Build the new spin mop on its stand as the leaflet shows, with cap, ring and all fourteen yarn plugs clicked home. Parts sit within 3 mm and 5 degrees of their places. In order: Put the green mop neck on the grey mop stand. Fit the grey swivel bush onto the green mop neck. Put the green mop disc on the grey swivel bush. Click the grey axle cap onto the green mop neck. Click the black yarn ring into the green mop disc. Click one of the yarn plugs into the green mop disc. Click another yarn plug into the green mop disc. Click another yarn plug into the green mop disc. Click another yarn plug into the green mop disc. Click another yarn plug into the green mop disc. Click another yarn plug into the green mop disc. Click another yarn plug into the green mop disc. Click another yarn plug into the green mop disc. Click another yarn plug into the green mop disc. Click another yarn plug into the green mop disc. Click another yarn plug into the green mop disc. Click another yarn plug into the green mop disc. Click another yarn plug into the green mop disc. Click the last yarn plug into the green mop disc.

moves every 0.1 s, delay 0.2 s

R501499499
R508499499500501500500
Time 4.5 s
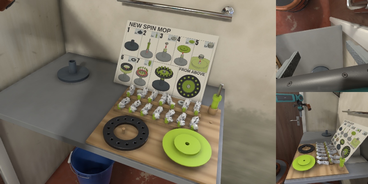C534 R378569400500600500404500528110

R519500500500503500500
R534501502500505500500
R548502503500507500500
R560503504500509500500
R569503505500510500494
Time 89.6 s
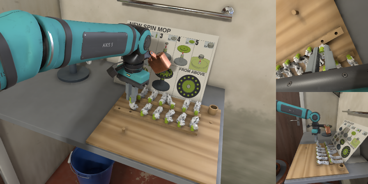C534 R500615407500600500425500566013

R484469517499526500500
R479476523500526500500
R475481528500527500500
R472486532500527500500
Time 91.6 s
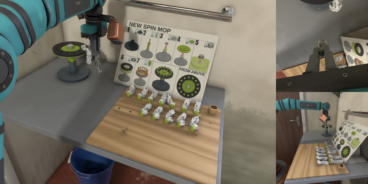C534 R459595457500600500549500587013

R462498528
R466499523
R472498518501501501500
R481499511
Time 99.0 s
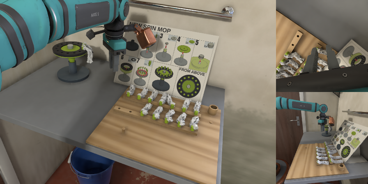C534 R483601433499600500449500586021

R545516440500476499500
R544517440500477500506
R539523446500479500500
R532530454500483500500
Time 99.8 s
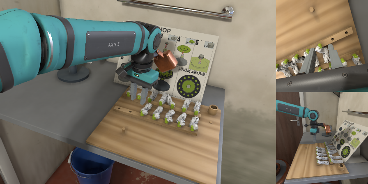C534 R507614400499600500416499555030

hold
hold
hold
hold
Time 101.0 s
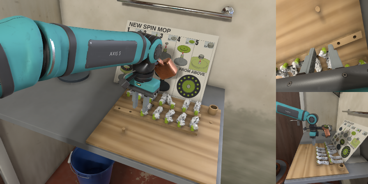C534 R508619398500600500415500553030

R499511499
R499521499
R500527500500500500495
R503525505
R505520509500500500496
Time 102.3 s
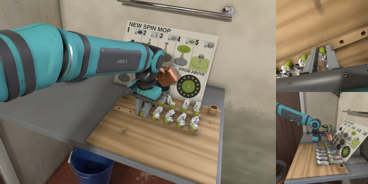C534 R511630403500600500415500553021

hold
hold
R499494499
R499486499
R499473499500503500500
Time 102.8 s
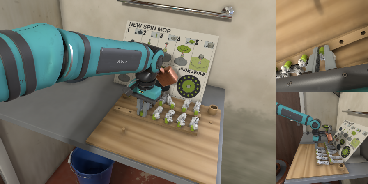C534 R511630403500600500415500553013

R500459500500509500500
R499449500500516500500
R499444500500521500500
R496445502500524500500
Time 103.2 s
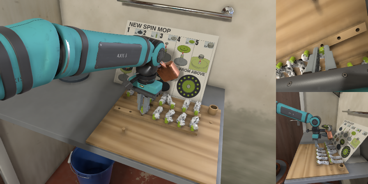C534 R511622403500600500418500557013

R491450507500526500500
R485458513500527500500
R479466520500527500500
R474475526500527500500
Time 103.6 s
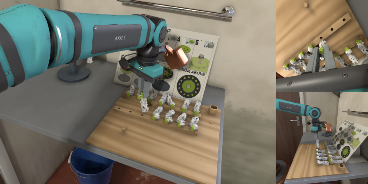C534 R510606404500600500434500575013

R469481531500526500500
R464487535500526500500
R461491537500526500500
R459493539500527500500
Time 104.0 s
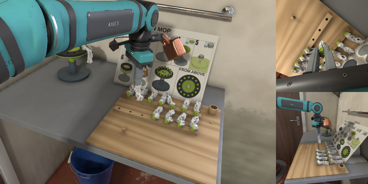C534 R503599412500600500458500591013

R458495541500527500500
R458496542500527501500
R458496541500527501500
R458496541500526501500
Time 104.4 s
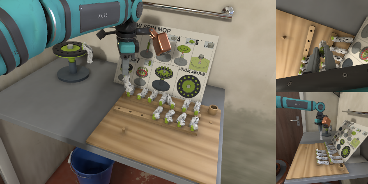C534 R491597424501600500485500599013

R458496541500526500500
R457495541500526500500
R457496541500527500500
R457495542501527500500
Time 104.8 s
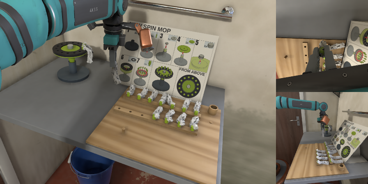C534 R479596437500600499512500599013

R456496543501527501500
R454496543501524501500
R454497541500521501500
R456497538500516500500
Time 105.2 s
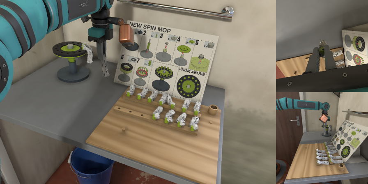C534 R466595450501600500540500592013

R458498534500512500500
R460498530500508501500
R461498528500505501500
R463498525
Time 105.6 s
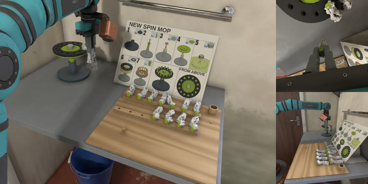C534 R453595462501600500555500583013

R468499522
R476499515
R486499509
hold
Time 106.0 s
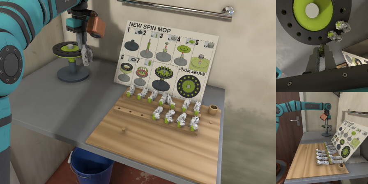C534 R442594470500600499558500582013

hold
hold
hold
hold
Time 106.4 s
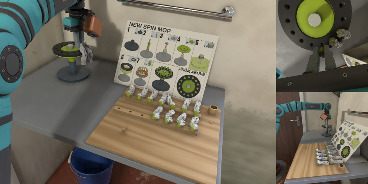C534 R440595472500600499558501582013

hold
R501498498
R502498498
hold
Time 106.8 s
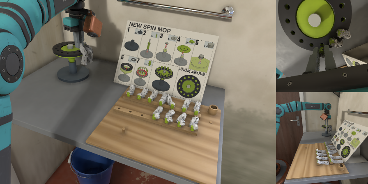C534 R440595472500600499558501582013

hold
hold
hold
hold
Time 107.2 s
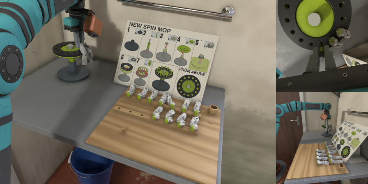C534 R440594472500600499558501582013

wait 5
R499500500501500501500
R499501501503500503500
R498502501503500504500
R498503501504500505500
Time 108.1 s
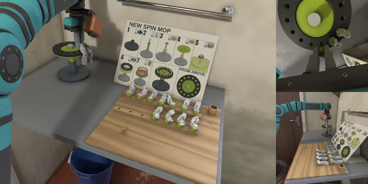C534 R440594472500600500558501582013

R498504501
R499506500
R500508499
R501509499
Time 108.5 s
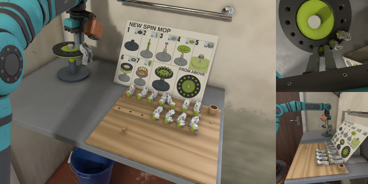C534 R439596472495600503558500582013

R502510498501500502500
R503510497502500503500
R503510497503500504500
R503511497503500504500
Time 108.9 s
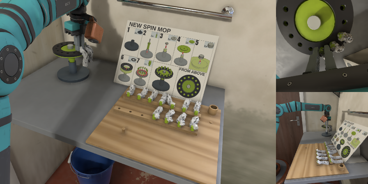C534 R439599472494600504558500582013

R502511498
hold
hold
hold
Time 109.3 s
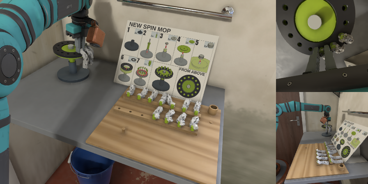C534 R440600472490599507558500582013

hold
hold
hold
hold
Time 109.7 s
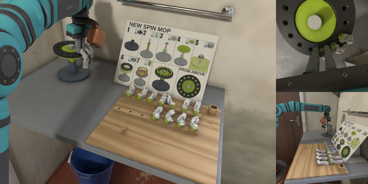C534 R440600472489599507558500582013

R501503500498500498500
R500498502497498496500
R501496504497493495500
R502495507498487495500
R503495509499481496500
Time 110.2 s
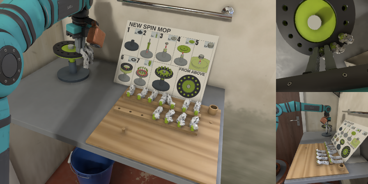C534 R440600472490599506557500582013

R505496510499478498500
R505497511500476499500
R504498511500477500500
R503498509501480500500
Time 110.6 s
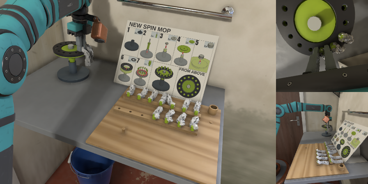C534 R440599475494600503543500590013

R502498506501485500500
R502498503
R501498501500495500510
R501498500500498500504
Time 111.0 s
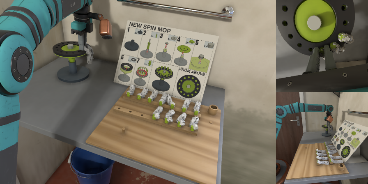C534 R441599478494600501522500597013

hold
hold
R500497499
R500490499
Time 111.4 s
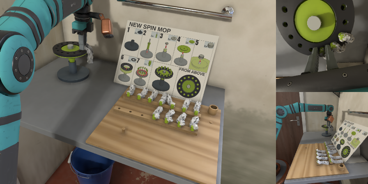C534 R441599479494600501518500598017

R502482498500499500500
R512475491500496499500
R525474482500491497500
R540480470500486496500
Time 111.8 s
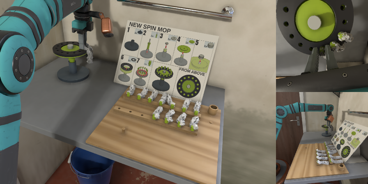C534 R441597479494600501518500598017

R550489461500482495500
R555499453500480496500
R555506448500478497500
R553510445500478498500
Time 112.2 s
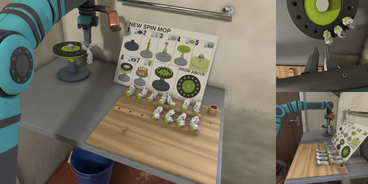C534 R451591472497600500507500600017

R551512443500478499500
R550513443500478499500
R549514442500478499500
R549514443500478499500
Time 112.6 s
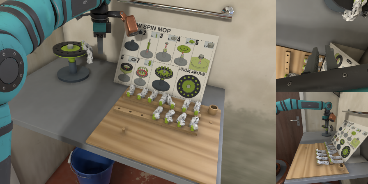C534 R467594456499600500484500599017

R548514443500478499505
R549514443500478499500
R548513442500478499500
R549514442500478500500
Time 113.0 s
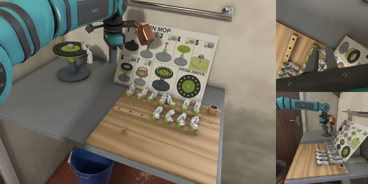C534 R481598439500600500461500592022

R548514442500478500500
R548514443500478500500
R548514443500478499504
R548513443500478499500
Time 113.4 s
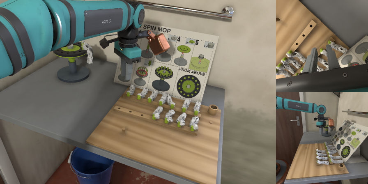C534 R496603422499600500441499581022

R547515444500478499506
R543522449500480499500
R535529457500484499500
R524531471499489499500
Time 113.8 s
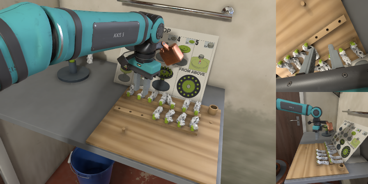C534 R510608405499600500424499565031

R513528483
R505519492
hold
hold
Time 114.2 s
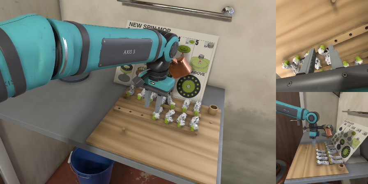C534 R519616395500600500415500553031

hold
hold
hold
hold
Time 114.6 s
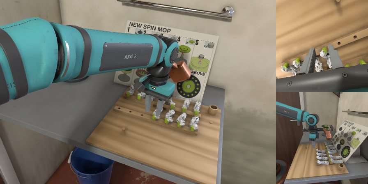C534 R520619394500600499415500553031

R498499500
hold
hold
hold
hold
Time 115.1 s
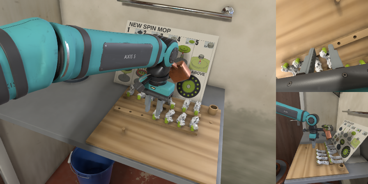C534 R520619394500600499415500553031

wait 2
R499505500
R499511500
R499521500
R499527500500500500494
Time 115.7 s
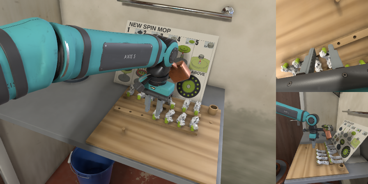C534 R520619394500600500415500553031

R502526504
R505520509501500500491
R508511513
R508505514
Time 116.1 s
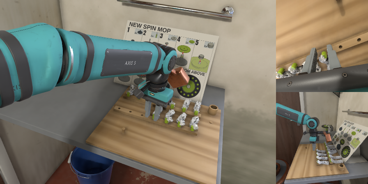C534 R520627394500600499415500553025

R506501510
hold
hold
R499498500
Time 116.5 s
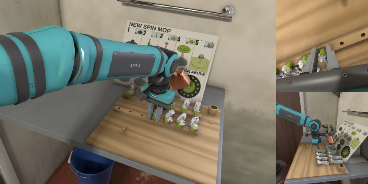C534 R522630398500600500415500553020

R499498500500500500480
hold
hold
R499499499
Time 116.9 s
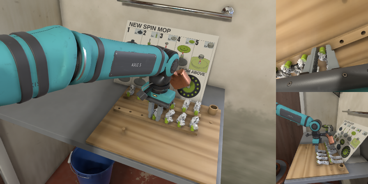C534 R523630399500600500415500553017

R499497499
R499490499
R499479499500501500500
R499464499500506500500
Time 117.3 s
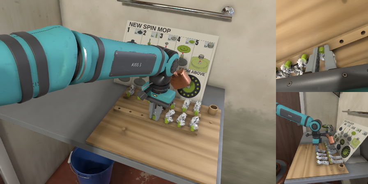C534 R523630399500600500415500553013

R499451500500512500500
R498442500500519500500
R496440503500523500500
R490445507500525500500
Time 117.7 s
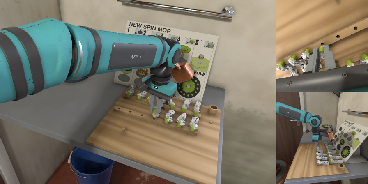C534 R523620399500600500419500558013

R483453513499526500500
R475463521499527500500
R468472527500527500500
R462481533500527500500
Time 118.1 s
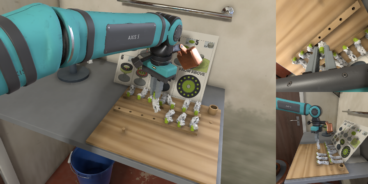C534 R520604401500600500437500577013

R457487537500527500500
R453492541500527500500
R451495543500527500500
R450496543500527500500
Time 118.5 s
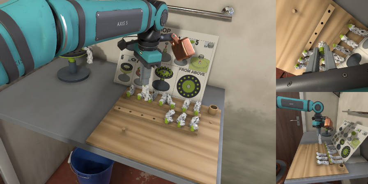C534 R509598411500600500461500592013

R450495543500527500500
R450495543500527501500
R450495544501526501500
R450496543501526501500
